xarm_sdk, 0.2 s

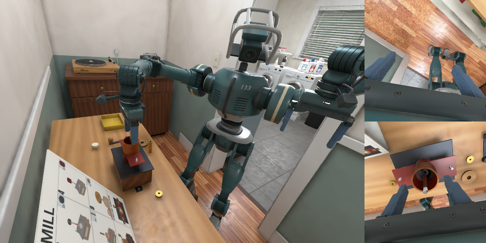R 583 -178 187, -1 -1 -100, -41 -91 2, 71. L 357 312 316, 0 0 -100, 0 -100 0, 110. Base. Camera 912 220 529, -76 -45 -47, -56 82 13
right.set_servo_cartesian([582.7, -178.3, 187.2, 179.1, 0.1, -24.1])
right.set_gripper_position(546)
left.set_servo_cartesian([356.8, 312.2, 316.1, 180.0, 0.0, 0.0])
left.set_gripper_position(850)
base.move(0.0, 0.0, 0.0)

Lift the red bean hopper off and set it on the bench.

right.set_servo_cartesian([582.8, -178.3, 167.2, 179.1, 0.2, -24.1])
left.set_servo_cartesian([357.0, 312.1, 316.1, 180.0, 0.0, 0.0])
base.move(-0.1, -0.1, 0.0)
